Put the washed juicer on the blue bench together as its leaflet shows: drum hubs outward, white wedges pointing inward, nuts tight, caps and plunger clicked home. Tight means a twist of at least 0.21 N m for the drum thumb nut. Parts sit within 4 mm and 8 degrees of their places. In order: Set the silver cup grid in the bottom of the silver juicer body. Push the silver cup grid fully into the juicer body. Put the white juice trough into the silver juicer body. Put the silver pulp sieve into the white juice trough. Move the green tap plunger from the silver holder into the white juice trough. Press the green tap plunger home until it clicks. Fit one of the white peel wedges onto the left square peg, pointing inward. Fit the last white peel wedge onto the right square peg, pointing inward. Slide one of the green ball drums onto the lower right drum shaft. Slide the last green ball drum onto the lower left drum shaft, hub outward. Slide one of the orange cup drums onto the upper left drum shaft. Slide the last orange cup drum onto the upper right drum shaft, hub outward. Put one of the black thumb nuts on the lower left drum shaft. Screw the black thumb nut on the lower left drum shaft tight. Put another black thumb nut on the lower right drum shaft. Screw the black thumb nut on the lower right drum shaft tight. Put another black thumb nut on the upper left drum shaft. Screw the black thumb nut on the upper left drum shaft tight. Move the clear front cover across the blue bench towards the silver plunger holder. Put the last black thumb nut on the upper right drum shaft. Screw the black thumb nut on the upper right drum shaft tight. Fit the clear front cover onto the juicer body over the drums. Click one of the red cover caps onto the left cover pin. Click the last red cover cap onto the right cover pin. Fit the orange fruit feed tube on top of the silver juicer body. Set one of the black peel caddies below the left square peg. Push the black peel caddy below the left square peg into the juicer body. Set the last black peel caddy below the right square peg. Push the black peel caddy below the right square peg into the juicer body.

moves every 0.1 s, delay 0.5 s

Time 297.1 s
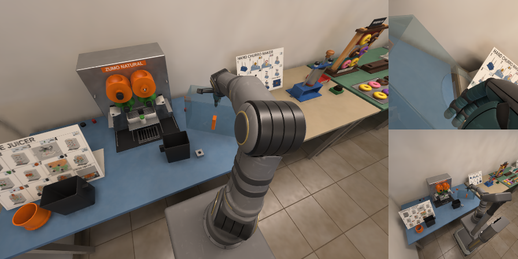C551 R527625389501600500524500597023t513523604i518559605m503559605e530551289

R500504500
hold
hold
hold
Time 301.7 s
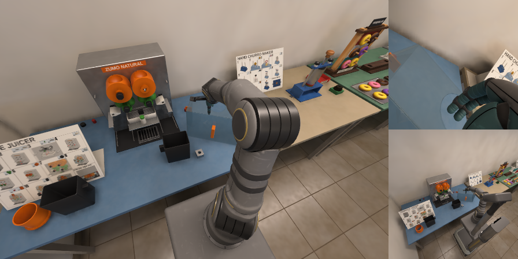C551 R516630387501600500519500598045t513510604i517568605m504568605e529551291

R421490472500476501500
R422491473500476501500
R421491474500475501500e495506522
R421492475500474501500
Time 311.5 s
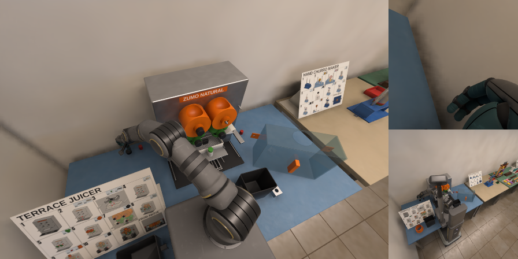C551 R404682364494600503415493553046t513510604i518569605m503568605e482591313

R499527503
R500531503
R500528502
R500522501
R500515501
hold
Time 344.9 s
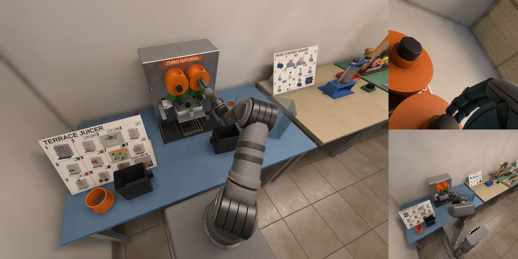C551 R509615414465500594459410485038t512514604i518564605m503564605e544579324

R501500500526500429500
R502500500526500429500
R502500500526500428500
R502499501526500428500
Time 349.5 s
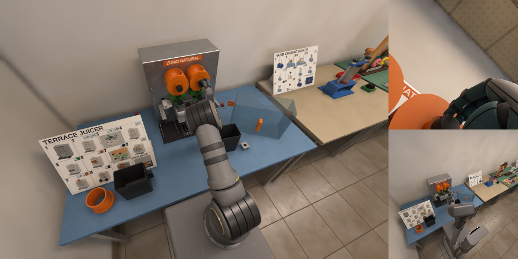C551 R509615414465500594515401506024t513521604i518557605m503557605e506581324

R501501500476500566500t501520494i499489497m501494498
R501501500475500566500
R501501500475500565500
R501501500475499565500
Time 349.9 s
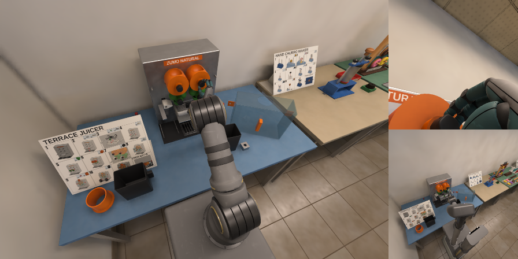C551 R509615415465500594564427524024t513520604i518557605m503556605e510573319

R501501499475499565500
R500501499476499564500
R500501499478500557500
R500501499481500549500e501496489
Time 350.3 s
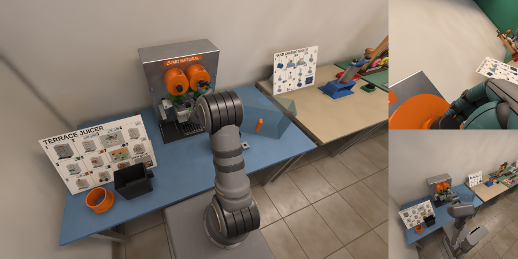C551 R510615415465499594594498535024t513520604i517556605m504556605e516562310

R500500500484499544500
R500499500483499548500
R500500499480499554500
R500500499477499560500
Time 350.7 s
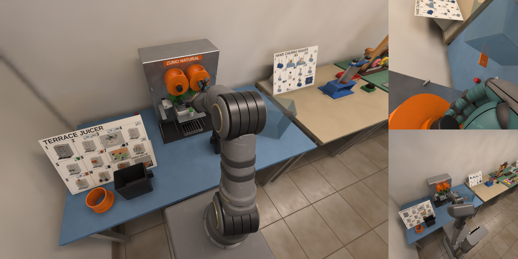C551 R510615415465500594567570525024t513520604i517556605m504556605e522555301

R500500499476499564500
R500499499476499565500
R499499499476499566500
R499499499477500566500
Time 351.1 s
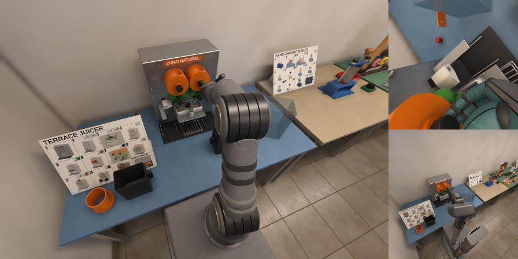C551 R509615415466500594519598507024t513520604i517557605m504556605e522554299

R500498499477500565500
R500498499483500549500
R501499499491499529500
hold
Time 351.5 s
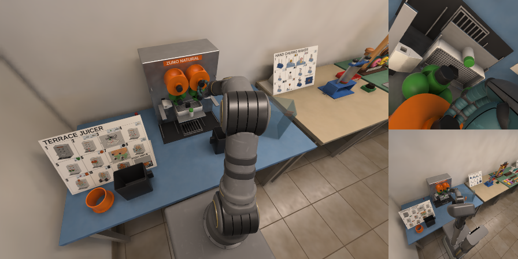C551 R509616415466501594451585481024t512520604i517556605m504556605e525557305

Rt508519495
hold
Rt510519495
R501499499498501505500
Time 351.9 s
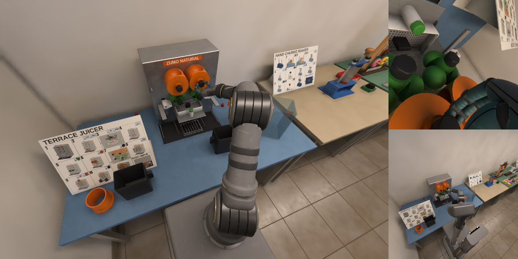C551 R509615415466501594410527466023t508521604i518556605m504556605e532564314

R500499499494501516500
R500500499490500526500t510519494
R500500499488500533500
R501500499489500532500t511519494m499494498
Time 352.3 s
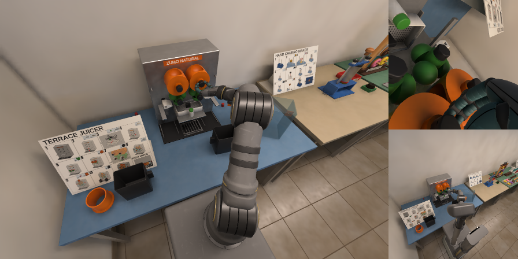C551 R509615415465500594408516465022t507521604i518556605m504556605e534566315

R501500499492500523500
Rt514519494
hold
hold
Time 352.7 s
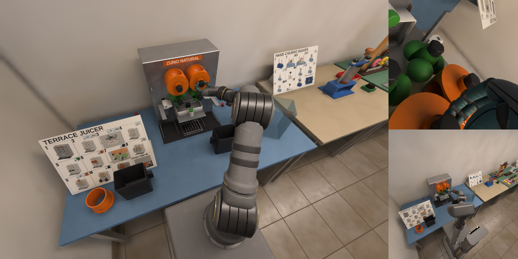C551 R509615415465501594406502465022t508521604i518556605m504556605e535568317

Rt515519495i498489497
Rt513517496i499490498m500495499
R500500500t506507499i499496499m500498500
R500500501t500499500i500500499m500501500
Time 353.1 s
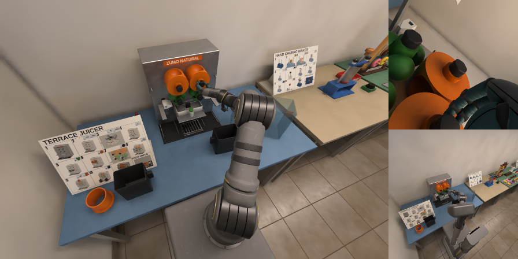C551 R509615415464500593410472466022t507522603i519556605m503556605e538571319

Rt500499500i499501500
Rt501498500i499502500m500502500
R500500501500501500500t501498500i500502500m500502500
Rt501495500i500504500m500505500
Rt504492500i500509500m500508500
Rt505494500i499508500
Rt505496501i499503500m501504500
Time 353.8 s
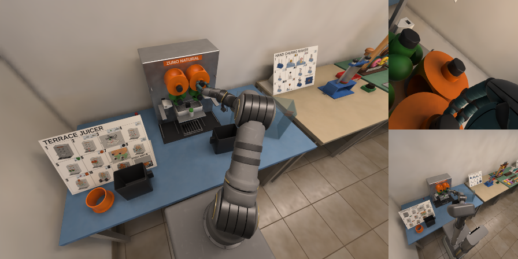C551 R509615415465500593411471466025t505520604i519558605m503557605e538571320

R500500500t503499501
R502500496
R504500490
R506500485
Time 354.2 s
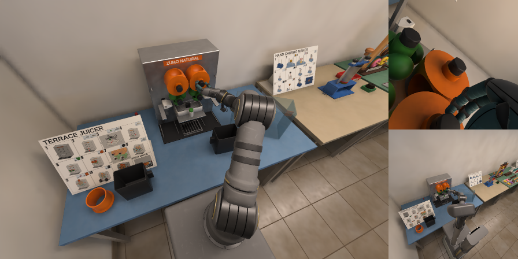C551 R509615415465500594410471467038t508514604i519565605m503564605e538571320

R506500483
R504500487
hold
hold
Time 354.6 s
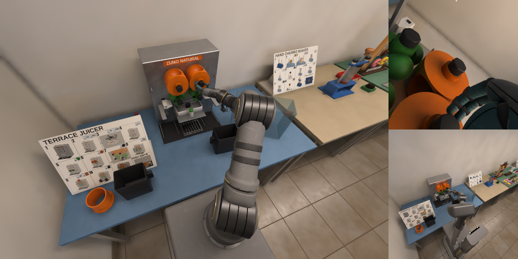C551 R509615414465500594410471467042t512512605i518566605m504566605e538571319

hold
hold
R504501495504498493500t501496500i500504500m500505500
R508503491509497485500
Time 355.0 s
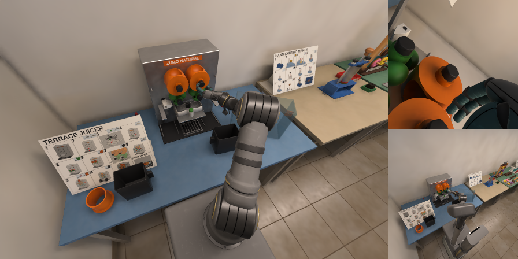C551 R511615410465500594410471467042t512512605i518566605m504566605e539569317

R513505489514496478500
R516506491518495474500m500501500
R519506493520493472500
R520507494521492471500
R522507495521492471500
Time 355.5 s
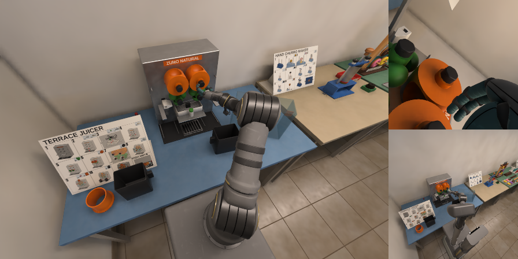C551 R511615408464499593410475465045t513510605i518568605m504569605e539568317

R523507496521491471500
R524506497522490471500
R526506498522490472500
R526506498523489473500
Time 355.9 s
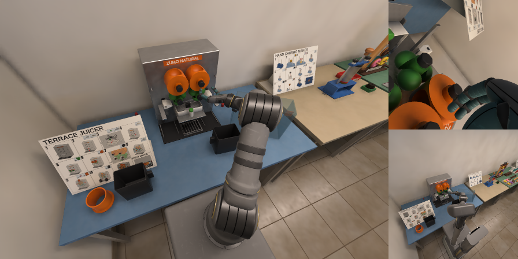C551 R516617405457492590410509458050t513508605i518570605m504571605e539567315

R527506498523489473500
R527506499523488473500
R527505499522487473500
R528505500522487473500
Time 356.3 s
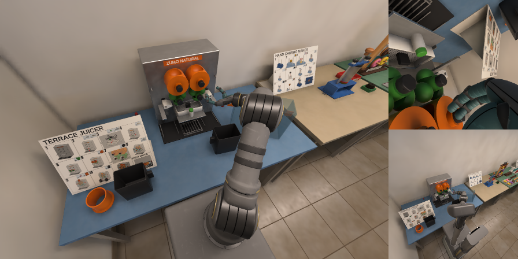C551 R523619404445486582424548457050t513508605i518570605m504571605e540568316

R528505500522486474500
R529505500522485474500e503507505
R529504500522485474500
R529504501521484474500
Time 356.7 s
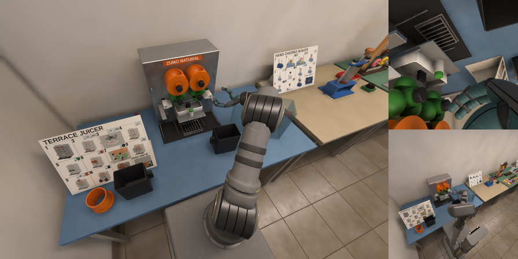C551 R532621403430485570449579465050t513508605i518570605m504571605e542569316

R529503501521484474500
R530503501521483474500
R530503501520483474500
R530503501520482474500
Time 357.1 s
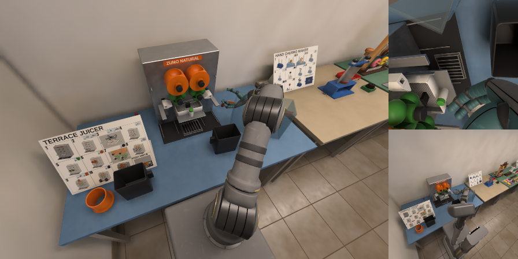C551 R541623402416493554480596482050t513508605i518570605m504571605e544571318

R529503502519482473500
R529502502518481473500
R529502502517481473500
R529501501517480473500
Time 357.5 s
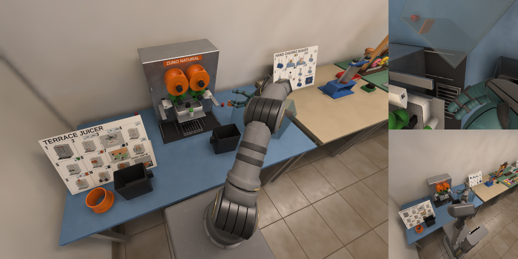C551 R550625402408508537511599506050t513508605i518570605m504571605e545573319

R529501502516480473500
R529501502515480472500
R529501502514480472500
R529500502513480471500
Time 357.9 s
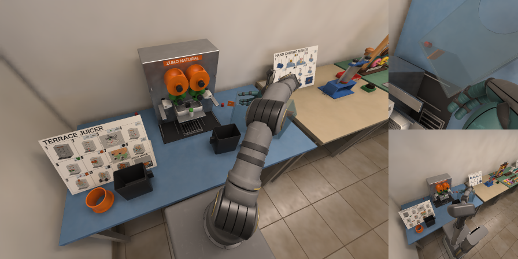C551 R560626402407530521535588532050t513508605i518570605m504571605e547575319

R528500502513480471500
R528500502512480471500
R527500501510479471500
R526500501509479470500
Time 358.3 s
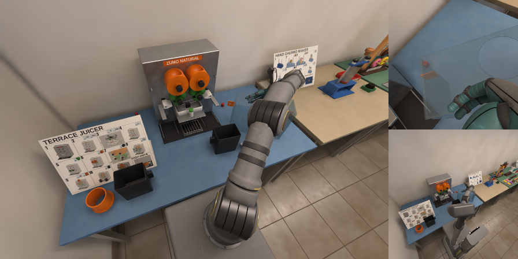C551 R570628402417555508549566556050t513508605i518570605m504571605e549576320

R525499501508480470500
R523499502508480469500
R521500501507480469500
R517501501505481469500
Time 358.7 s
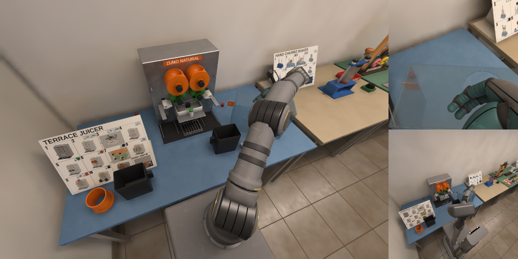C551 R580629402438578501551540576050t513508605i518570605m504571605e549575319

R513501501504482470500
R508501501502487478500
R504500500501493488500
hold
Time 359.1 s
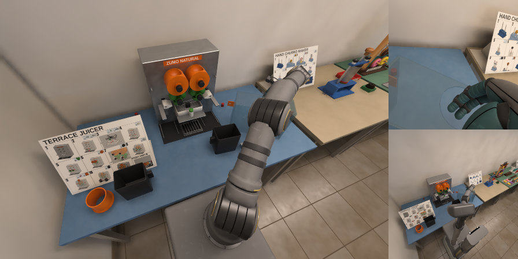C551 R590629402468595498541516590050t513508605i518570605m504571605e548573318

R500500500
hold
hold
hold
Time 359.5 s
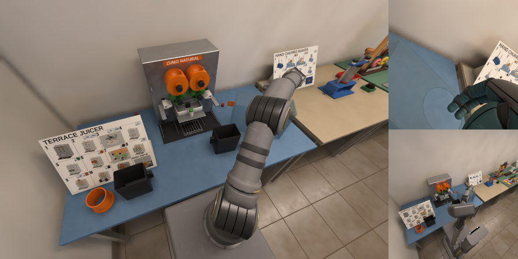C551 R595630403498600499526501597050t513508605i518570605m504571605e545570316

R499512501
R499524501500501500500e499506506
R499532501
R499531501
R500525500
R500519500
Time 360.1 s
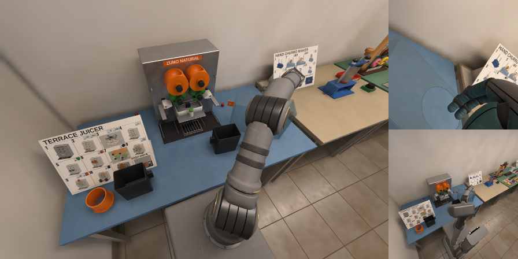C551 R595630403500600500525500597050t513508605i518570605m504571605e545569316

R500511500
hold
hold
hold
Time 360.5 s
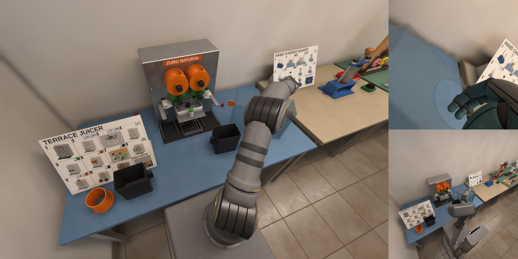C551 R595640403500600499526501597050t513508605i518570605m504571605e545571317

hold
Rt500505500i500495500m500495500
hold
Ri500495500m500495500
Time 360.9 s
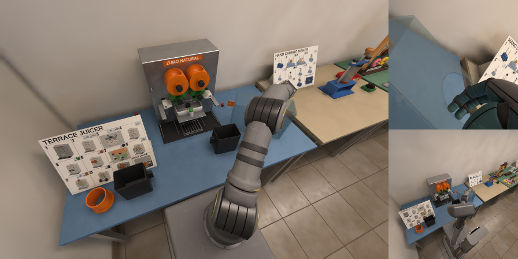C551 R595643403500600500526500597050t513508605i518570605m504571605e545572318

Rt500504500i500495500m500495500
Rt500504500i500495500m500495500
Rt500504500i500496500m500495500
Rt499504500i500496500m500495500
Rt499505500i500501500m499500500
Rt500505500m500501500
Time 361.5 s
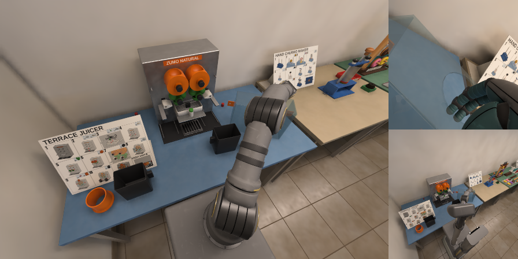C551 R595643403500600500526500597041t513512605i518565605m504566605e545572318

Rt500505500
Rt500505500
Rt500505500
Rt500505500
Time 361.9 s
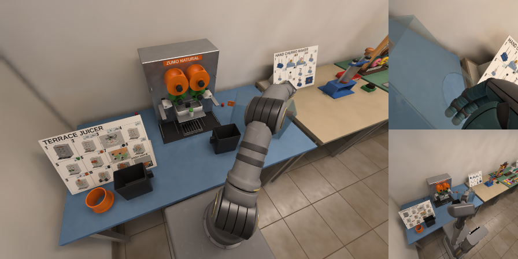C551 R595643403500600500526500597031t513516605i518561605m504561605e545572318

Rt500504499i500498500m500498500
Rt501509497i500494499m500496499
Rt501515495i499490498m500494498
R500494501t501515495m500494498
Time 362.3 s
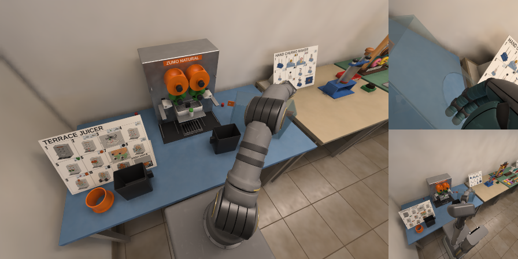C551 R595643403500600500526501597027t513523605i518562605m504562605e545572318

R500485501t501516495i500491498m500494498
R500480501
R500482500
R500486500
R500492500
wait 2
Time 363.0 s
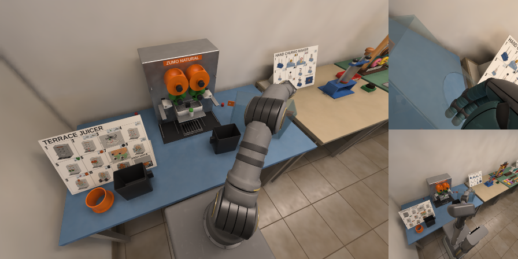C551 R595643403500600499526501597023t513525604i517561605m504560605e545572318

R499491500
R499484500
R499477500502499499500
R499473499
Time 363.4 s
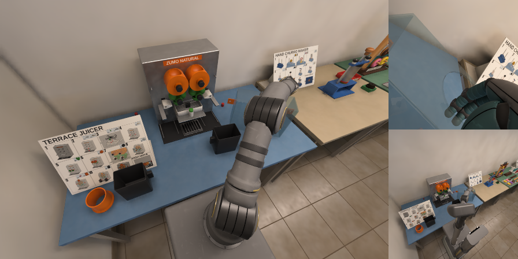C551 R595639403500600499526501597022t512525604i518560605m504560605e545571317

R498469499501498500500
R497463499500498500500
R494456497500497500500
R490450495501496500500
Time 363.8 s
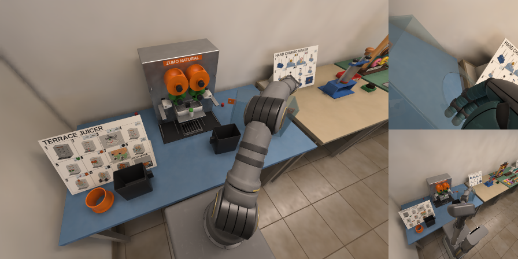C551 R595637403500600499526501597022t512525604i518561605m504560605e544571317

R485443491501495499500
R480440487500494499500
R473440482500493499500
R466444476500492500500
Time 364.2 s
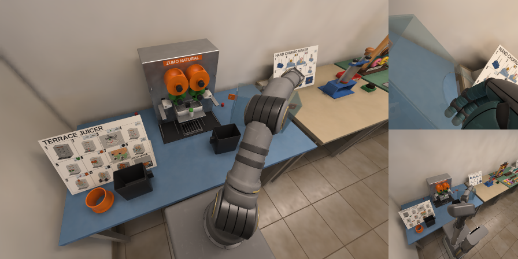C551 R595628403500600500524500597022t512525604i518560605m504561605e544569315

R459450470500491500500
R454458466500490500500
R450466463500490500500
R447474461500489500500t503515495i499490498
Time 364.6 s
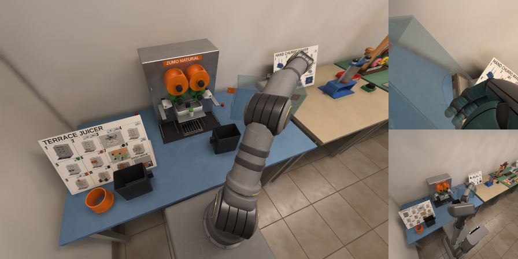C551 R590612401500600500519500598022t512525604i518561605m504560605e541564311

R444481460500489500500
R442487460500489500500
R441493460500489500500
R440497462500489500500
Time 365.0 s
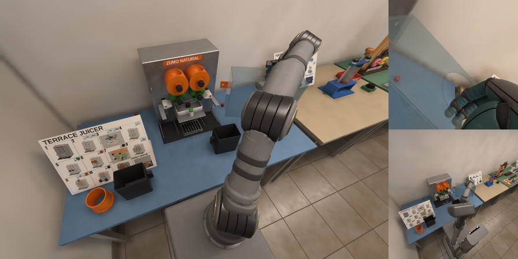C551 R579595392501600500510500600022t512525604i518560605m504560605e536556300

R438501465499489500500t500514495
R437504469499489500500
R435507475500489500500
R436509482500489500500
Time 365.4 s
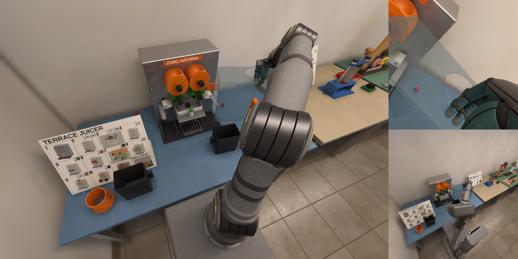C551 R561588379501600500498500600022t514526604i518561605m504560605e530549283

R439510493500490500500
R444510503500491500500
R453508514500493500500
R461506521500494500500
